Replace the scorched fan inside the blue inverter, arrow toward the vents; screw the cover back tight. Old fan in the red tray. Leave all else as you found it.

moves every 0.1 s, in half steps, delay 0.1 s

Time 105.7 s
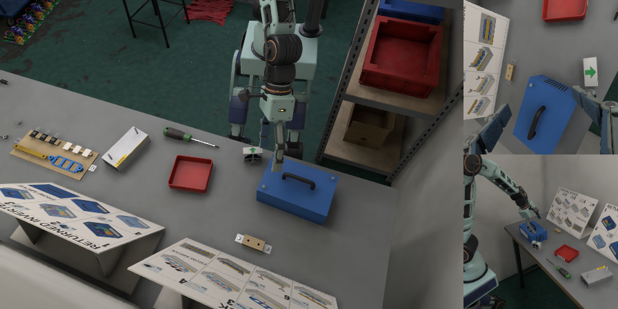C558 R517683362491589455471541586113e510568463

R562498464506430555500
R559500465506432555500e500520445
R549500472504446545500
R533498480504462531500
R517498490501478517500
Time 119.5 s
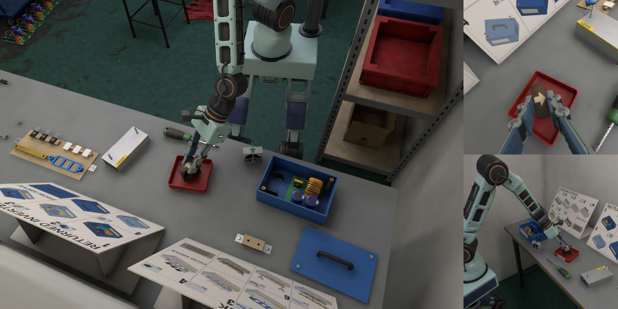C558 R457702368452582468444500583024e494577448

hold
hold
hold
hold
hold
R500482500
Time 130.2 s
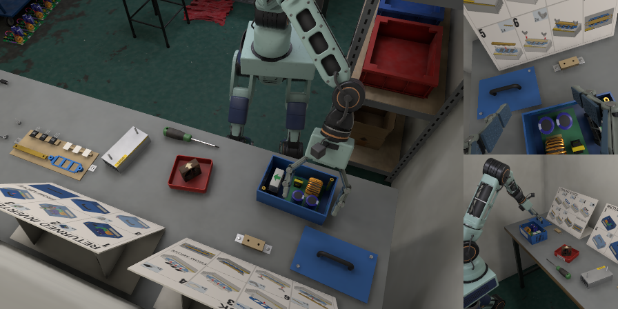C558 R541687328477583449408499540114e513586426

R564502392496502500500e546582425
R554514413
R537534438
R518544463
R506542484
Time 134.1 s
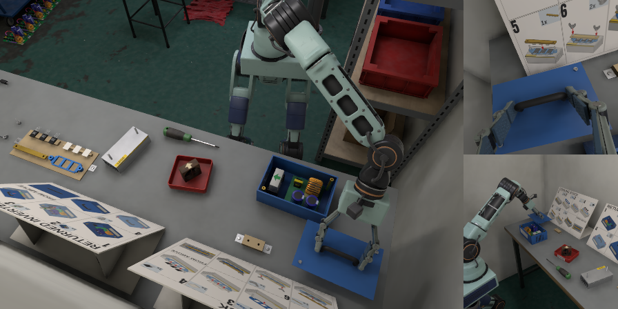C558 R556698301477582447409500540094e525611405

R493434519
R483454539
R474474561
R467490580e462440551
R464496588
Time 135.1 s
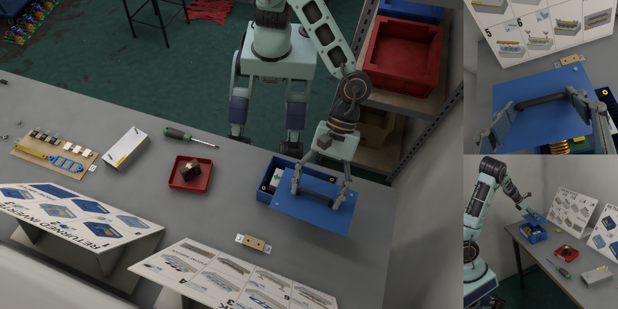C558 R542685336477581447408500540094e514582432

R468512573
R477524555
R488532530e495498503
R496532511
R500520500
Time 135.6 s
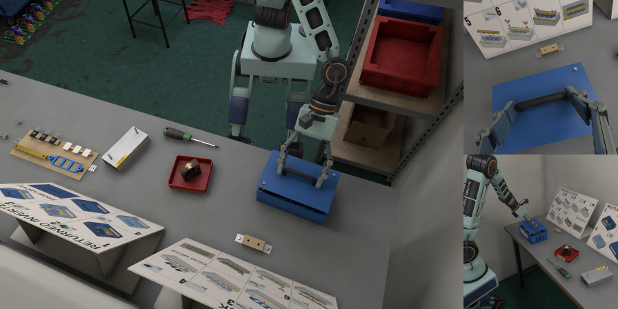C558 R535690351477582447408500540094e514575443

R500506500500498500500
hold
R500498500
hold
R502502499
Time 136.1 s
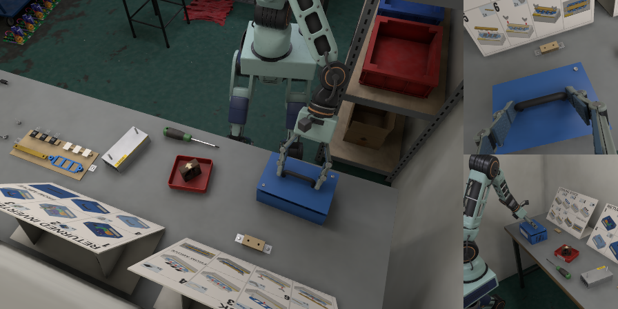C558 R535692351477582447408500539094e513576442

R503506501
R503508501
R502508499
R500510500
R500510500
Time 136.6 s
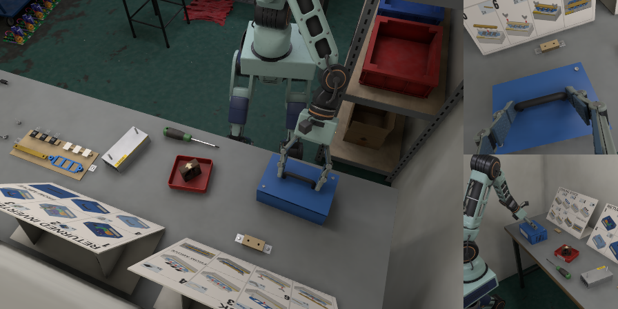C558 R536694351477582447408500539094e513577440

R501510502
R500510500
R500500500
hold
hold
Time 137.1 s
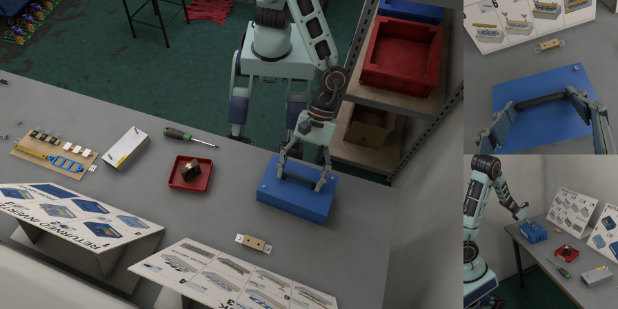C558 R536695351477582447408500539094e513577439

hold
hold
hold
R500500500500500500518
hold
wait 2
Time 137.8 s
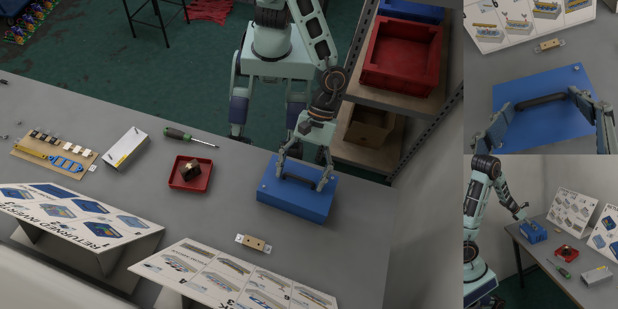C558 R536695351478582447408500539109e513577439

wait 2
R500498500
R500472500
R498440501501504497460
R486436509498516487460
R474454515497530475460
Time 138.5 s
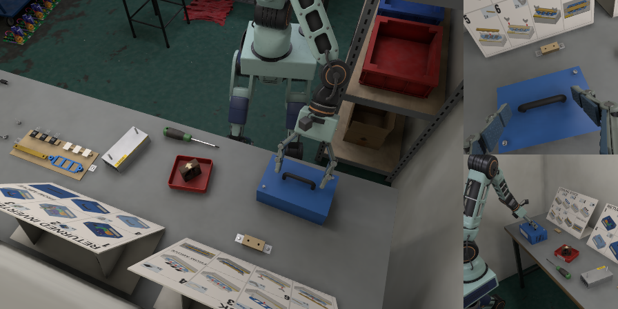C558 R535689351478582447409501540110e514575444

R460476523495546462500
R451490528496558453500
R446498530496564449500
R444500531495566447500
R442500532497568448500
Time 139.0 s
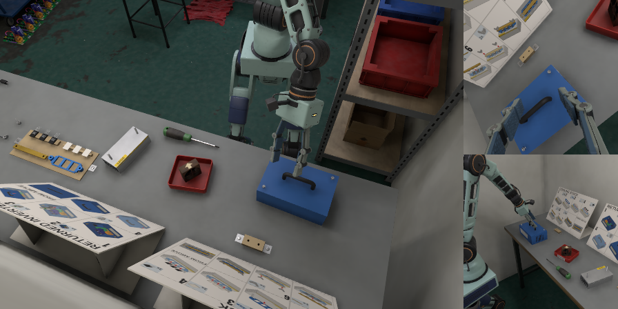C558 R524682358486587452442532575070e513569458

R444500531500568449500
R446502530503568450500
R444500531505568451500
R445500533508568452500
R445500533509572454500e473502517
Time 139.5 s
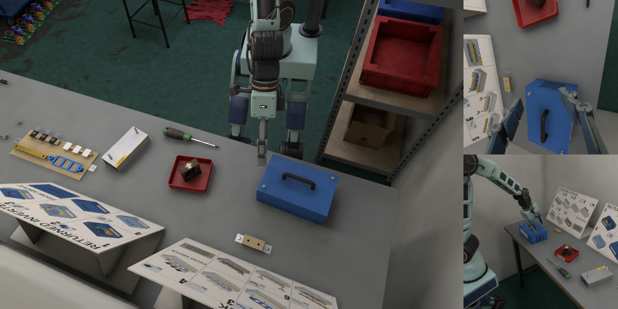C558 R509682366499590457518542589070e510567468

R444500531512572455500e471502514
R442500532513572454500e474504510
R444502531514570456500e477506507
R444502531517570457500e475506503
R446500530520570457500e471506500
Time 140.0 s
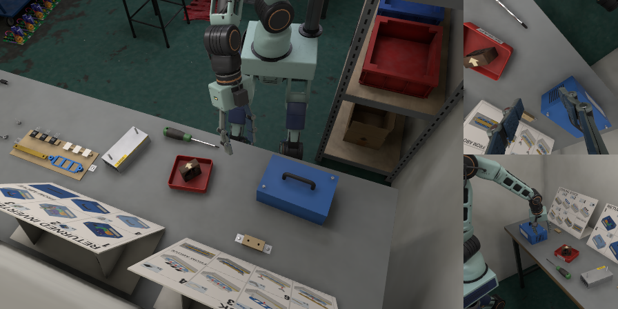C558 R493682375512592463583510554070e503568471

R445500533522570458500
R443500534523570460500
R442500532526570461500
R444500531528570462500
R444502531529570464500
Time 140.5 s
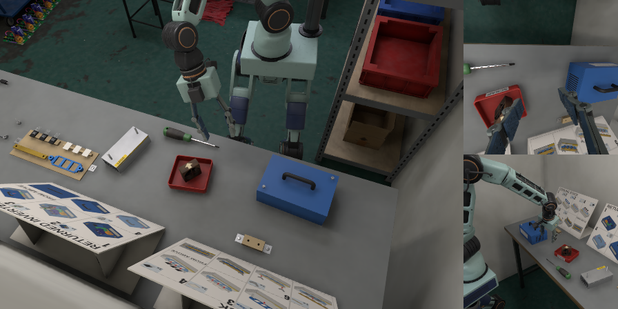C558 R478682384527592470594469487070e494570471

R444502531532570465500
R444500531534568464500
R444500531536568465500
R445500533539570466500
R445500533540568468500
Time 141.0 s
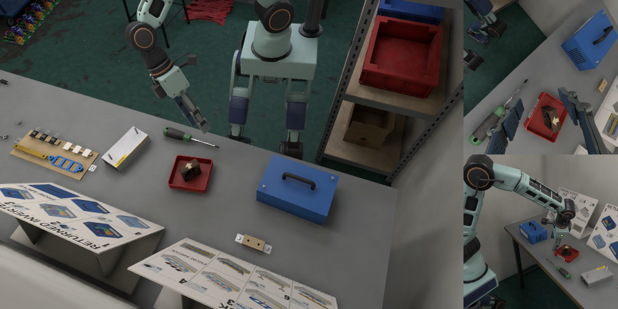C558 R462682393540589476549458424070e484575468

R444500531541566470500
R448504529542562471500e454532487
R453510527540558472500
R462526522530546479500
R476542514521530488500
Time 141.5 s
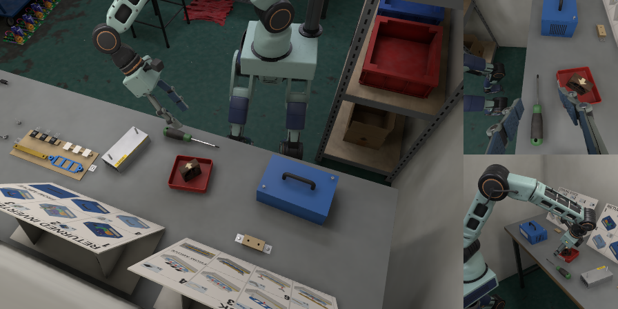C558 R447683402552583482483489402070e472584463

R487546506513516494500
R495542503
R498524501
hold
R500500500
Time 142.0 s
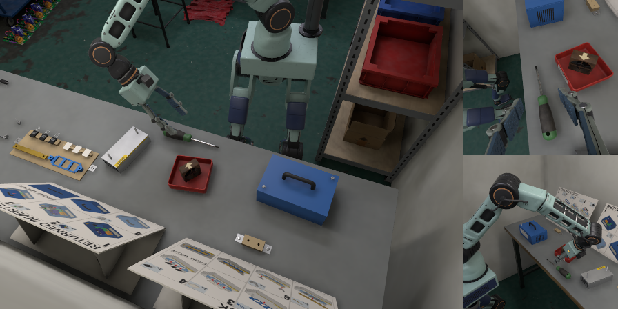C558 R444693404555582483469500405070e466589461

hold
R500502500500500500478
R495510503
R489520505
R483536510500502500500
R479546512500504500500
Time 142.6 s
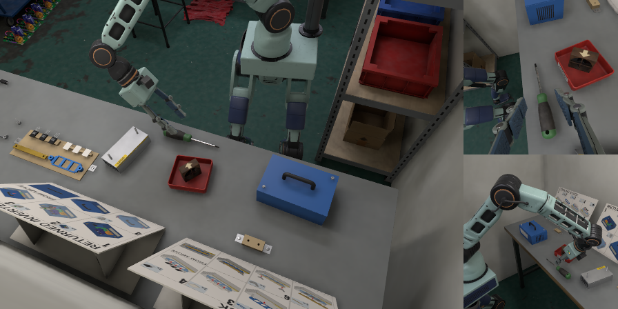C558 R443695404555582483469500405051e464591460

R481548511
R484544508498502501500
R491536504
R495532504
R498530501
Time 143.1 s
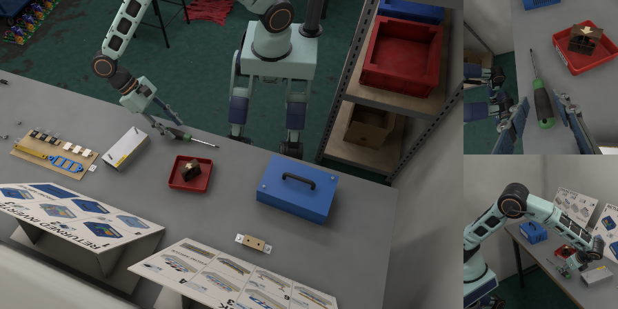C558 R438707407554582481467500406048e458597460

R500528500
R500518500
hold
hold
R502500499500500500460
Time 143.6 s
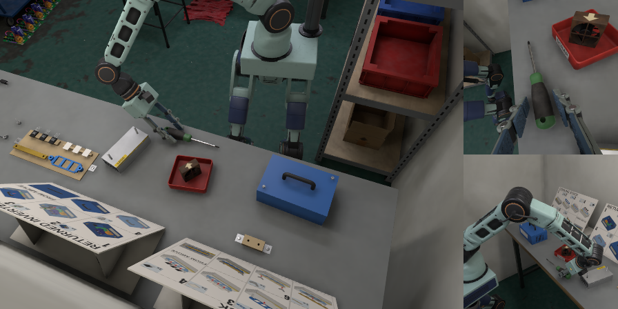C558 R438713407554582481467500406048e456600459

R502500499500500500460
R500500500500500500460
R500500500500500500462
hold
hold
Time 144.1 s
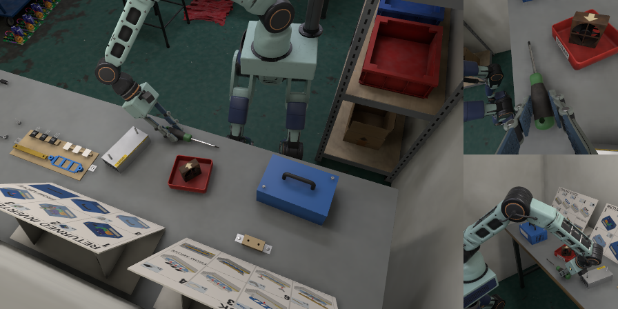C558 R438713407554582481467500406032e456600459

hold
hold
R500482500
R500460500502500504500
R505432497506500517500
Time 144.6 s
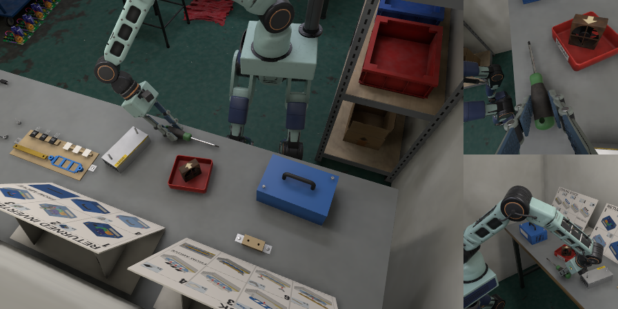C558 R438710407554582481467500406032e457599459

R512414497511498532500
R518406496517498545500e615406505
R517410494520498550500e624418510
R517422494519498553500
R517434494519498553500
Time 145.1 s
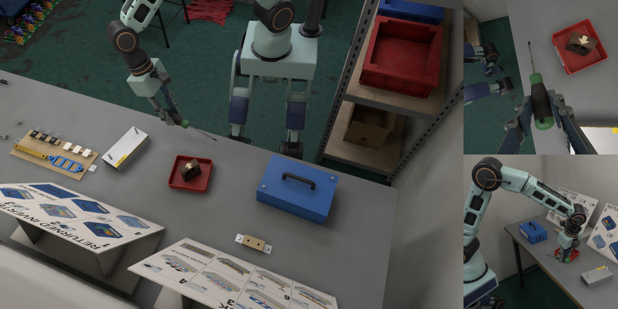C558 R441687406519598493468499405032e483578461

R518444496520498552500
R518454496521498554500
R517464494519498555500
R517472494517496554500
R517484494517498554500
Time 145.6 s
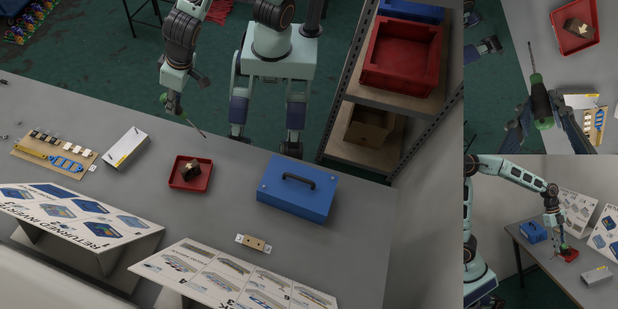C558 R446674404467594510471500404032e508568464

R517492494518498556500
R515502495517498554500
R514512496513498547500
R509520496509498533500
R505524497505500520500
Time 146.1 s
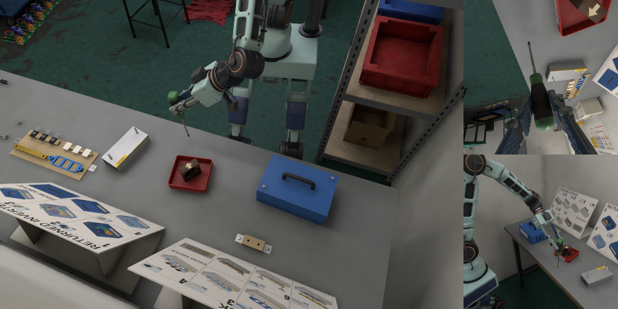C558 R450674403427565520474500403032e514570456

R502528499
R501528502500500496500
R503518501495500480500
R509516500493500466500
R511516499490500456500
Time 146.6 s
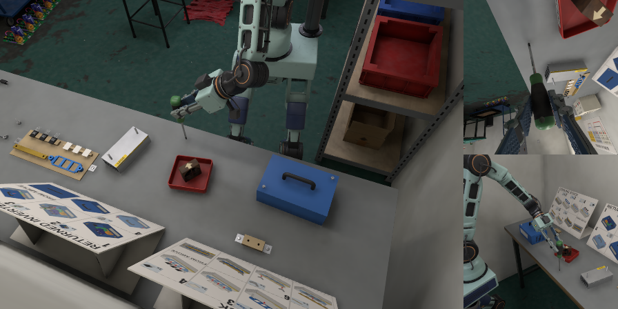C558 R451677402427566519473499404032e513572451

R509516500490500451500
R503516501491500453500
R501516502490498456500
R498516505489498454500
R495516504489500454500
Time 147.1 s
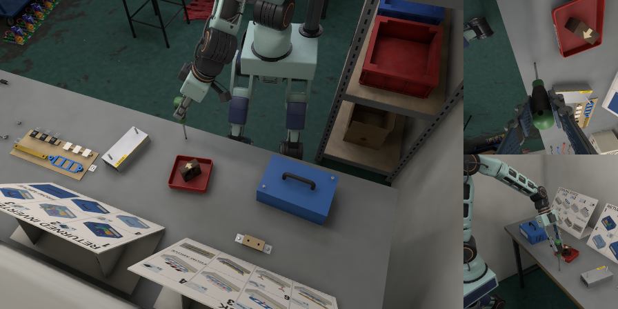C558 R452677402456589511474499403031e512568462

R494516505490500456500
R493516503490500456500
R487516506489500454500e447512496
R485514505490500456500
R492514502493500470500
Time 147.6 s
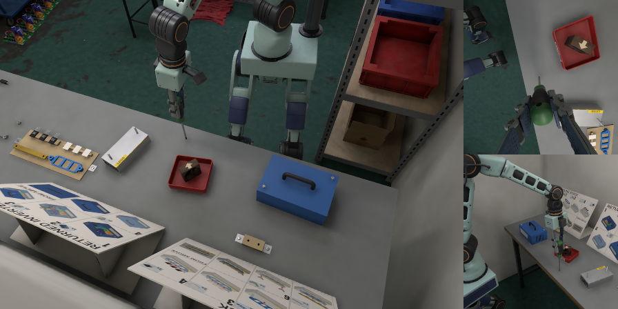C558 R448677403490600502474499404031e505569465

R500514500
hold
hold
R504494498
R504470498500492496500
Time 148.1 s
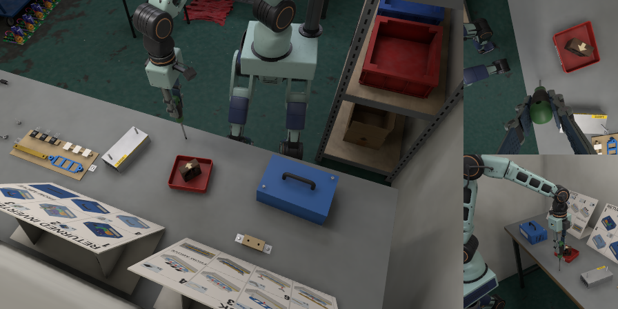C558 R447677404498600500473499404030e500570464

R503436496499454498500
R505414496500414500500
R506406493500396500500
R506410490500392500500
R514422487500394500500
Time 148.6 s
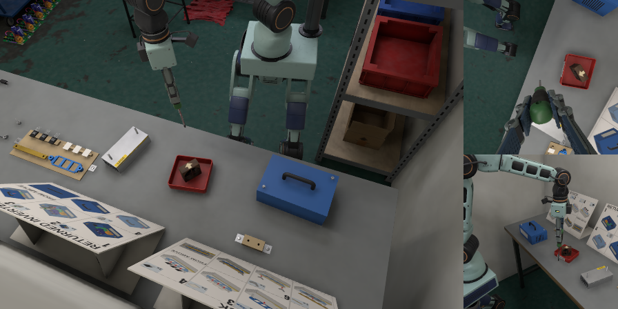C558 R449657402500600500537500407030e504568468

R525436479501394502500
R544460466501394502500
R561480451500392500500
R571494444500394500500
R575498442500394500500
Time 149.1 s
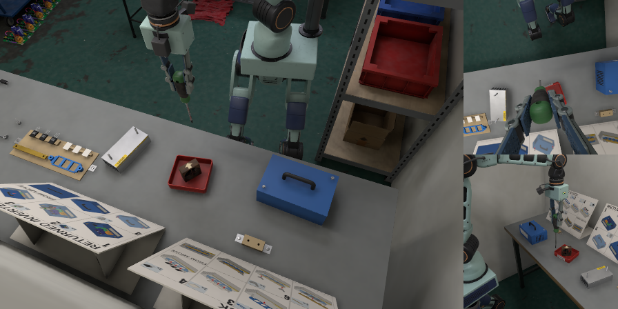C558 R460645393500600500599500483030e506568468

R575500442500394500500e491504486
R573500443498394501500
R572500446499394498500
R574500447499396498500
R572502446497394499500
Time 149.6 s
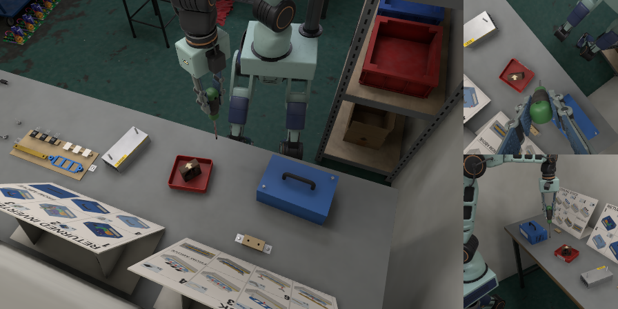C558 R480645378500600501566499575030e504569463

R572500446498392501500
R570500447498394501500
R568502448499396498500
R566504449499396498500e474528450
R561510451498398501500
